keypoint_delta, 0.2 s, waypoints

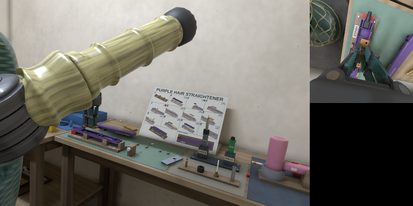R -280 282 974, 0 100 0, 46 0 89, 12. Base. Camera 368, 2 16 99, 99 -10 0

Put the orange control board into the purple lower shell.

R502504494502500501498501493 B500500500
